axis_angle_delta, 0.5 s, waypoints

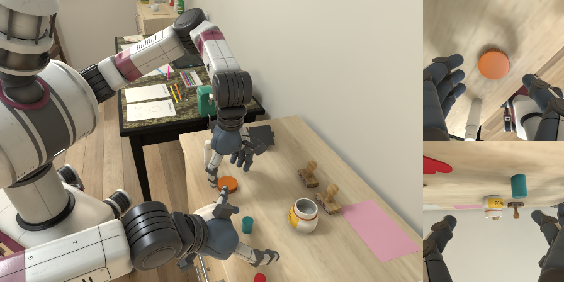R 804 31 914, 41 71 -57, -87 50 0, 105, tips 0 -62 145, 23 102 130, 0 61 147, -23 102 130. L 680 182 895, 0 0 -100, -26 -97 0, 81, tips 0 51 145, 23 -48 147, 0 -48 147, -23 -48 147. Camera 896 -297 1391, -38 70 -61, 88 48 0

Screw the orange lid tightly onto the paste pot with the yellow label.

right position: 0.0 0.0 0.0; gripper: 10.6; thumb: 0.0 0.0 0.0; index: 0.0 0.1 -0.1; middle: 0.0 0.1 0.0; ring: 0.0 0.1 -0.1
left position: 0.1 0.0 -3.7; gripper: 7.4; thumb: 0.0 -0.6 -0.1; index: 0.0 0.5 0.0; middle: 0.0 0.5 0.0; ring: 0.0 0.5 0.0
